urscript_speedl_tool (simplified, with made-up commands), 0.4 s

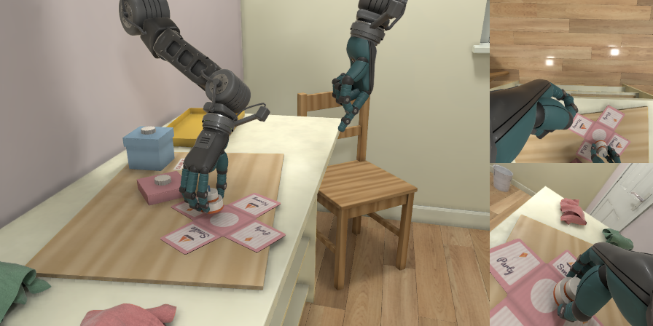R -82 396 781, 0 100 0, -51 0 -86, 43, tips 15 17 124, 21 74 125, 4 74 126, -12 69 122. L 153 216 829, -82 50 -29, -47 -87 -17, 0, tips 33 -78 94, 28 -106 124, 5 -40 64, -10 -38 59. Base. Camera 448, -1 38 93, 100 4 0

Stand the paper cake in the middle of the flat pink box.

right: speedl(in_tool([0.051, -0.014, 0.027, 0.00, 0.00, -0.09]), a=5)
right: rq_move(182)
right: set_thumb([0.002, 0.008, 0.001])
right: set_index([-0.002, -0.005, 0.000])
right: set_middle([0.000, 0.003, 0.001])
right: set_ring([0.000, 0.000, 0.000])
left: speedl(in_tool([0.000, 0.000, 0.000, 0.00, 0.00, 0.00]), a=5)
left: rq_move(255)
left: set_thumb([0.000, 0.000, 0.000])
left: set_index([0.000, 0.000, 0.000])
left: set_middle([0.000, 0.000, 0.000])
left: set_ring([0.000, 0.000, 0.000])
set_base([0.000, 0.000, 0.000])
